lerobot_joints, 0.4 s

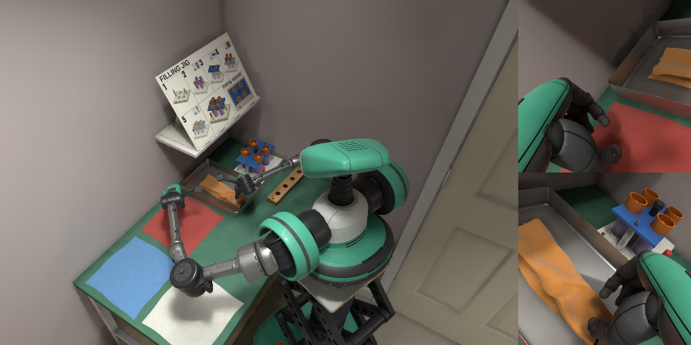R joints 82 8 -92 89 36 -102 131, 523 46 69, 21 12 -97, 68 -73 6, 15, tips 15 26 124, 15 67 125, 6 43 74, -10 40 66, -21 39 60. L joints 54 56 -50 88 71 -42 9, 624 261 72, 13 -23 -97, -95 25 -19, 14, tips 15 -26 124, 15 -67 125, 6 -44 74, -10 -40 66, -21 -39 60. Torso joints 241. Base. Camera -395 659 1273, 56 -44 -70, -61 -79 1
{"right_j1.pos": 82.1, "right_j2.pos": 7.7, "right_j3.pos": -92.1, "right_j4.pos": 89.4, "right_j5.pos": 35.6, "right_j6.pos": -102.1, "right_j7.pos": 130.7, "right_grip.pos": 15, "right_thumb_x.pos": 14.9, "right_thumb_y.pos": 25.7, "right_thumb_z.pos": 124.4, "right_index_x.pos": 15.1, "right_index_y.pos": 67.2, "right_index_z.pos": 125.3, "right_middle_x.pos": 6.4, "right_middle_y.pos": 43.4, "right_middle_z.pos": 74.5, "right_ring_x.pos": -10.0, "right_ring_y.pos": 40.2, "right_ring_z.pos": 66.0, "right_little_x.pos": -21.5, "right_little_y.pos": 39.0, "right_little_z.pos": 59.7, "left_j1.pos": 53.5, "left_j2.pos": 56.0, "left_j3.pos": -49.9, "left_j4.pos": 87.7, "left_j5.pos": 70.6, "left_j6.pos": -41.9, "left_j7.pos": 9.4, "left_grip.pos": 14, "left_thumb_x.pos": 15.0, "left_thumb_y.pos": -26.2, "left_thumb_z.pos": 124.5, "left_index_x.pos": 15.1, "left_index_y.pos": -66.6, "left_index_z.pos": 124.9, "left_middle_x.pos": 6.2, "left_middle_y.pos": -43.6, "left_middle_z.pos": 74.0, "left_ring_x.pos": -9.9, "left_ring_y.pos": -40.4, "left_ring_z.pos": 66.0, "left_little_x.pos": -21.5, "left_little_y.pos": -39.4, "left_little_z.pos": 59.6, "t1.pos": 241.3, "forward.pos": 0.0, "left.pos": 0.0, "turn_left.pos": 0.0}

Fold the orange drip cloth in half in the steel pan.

{"right_j1.pos": 81.9, "right_j2.pos": 7.0, "right_j3.pos": -92.1, "right_j4.pos": 89.8, "right_j5.pos": 35.9, "right_j6.pos": -102.3, "right_j7.pos": 130.3, "right_grip.pos": 15, "right_thumb_x.pos": 15.1, "right_thumb_y.pos": 25.8, "right_thumb_z.pos": 123.9, "right_index_x.pos": 14.5, "right_index_y.pos": 67.9, "right_index_z.pos": 125.4, "right_middle_x.pos": 6.3, "right_middle_y.pos": 43.3, "right_middle_z.pos": 75.0, "right_ring_x.pos": -9.8, "right_ring_y.pos": 40.2, "right_ring_z.pos": 66.7, "right_little_x.pos": -21.2, "right_little_y.pos": 39.0, "right_little_z.pos": 60.2, "left_j1.pos": 57.2, "left_j2.pos": 48.9, "left_j3.pos": -50.2, "left_j4.pos": 76.8, "left_j5.pos": 87.9, "left_j6.pos": -43.1, "left_j7.pos": -16.0, "left_grip.pos": 14, "left_thumb_x.pos": 14.3, "left_thumb_y.pos": -26.2, "left_thumb_z.pos": 124.1, "left_index_x.pos": 14.8, "left_index_y.pos": -67.1, "left_index_z.pos": 125.0, "left_middle_x.pos": 6.2, "left_middle_y.pos": -43.5, "left_middle_z.pos": 74.0, "left_ring_x.pos": -9.9, "left_ring_y.pos": -40.4, "left_ring_z.pos": 66.0, "left_little_x.pos": -21.3, "left_little_y.pos": -39.4, "left_little_z.pos": 59.7, "t1.pos": 241.0, "forward.pos": 0.0, "left.pos": 0.1, "turn_left.pos": 0.0}
